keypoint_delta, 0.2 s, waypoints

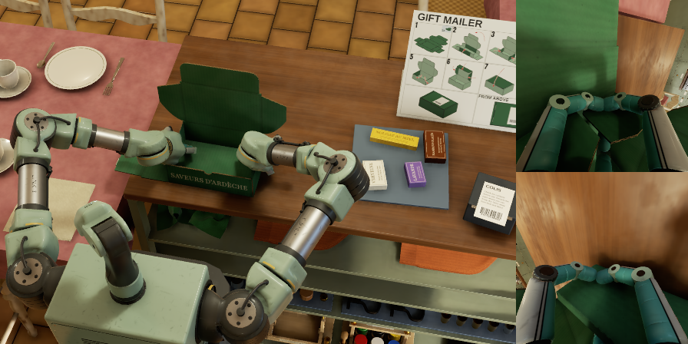R -19 1531 1245, 9 81 58, -66 48 -58, 10, tips 0 -17 130, 3 -2 130, -17 8 131. L -257 1540 1289, 17 75 63, -33 -56 76, 0, tips 0 8 132, 5 0 132, -11 -3 132. Base. Camera 1555, -2 79 61, 100 3 0

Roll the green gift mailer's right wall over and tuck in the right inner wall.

R499523500497500497511492509t500502500i495503498m506498498 L498514499502492508507501496t500485489i481508481m522509481 B500500500
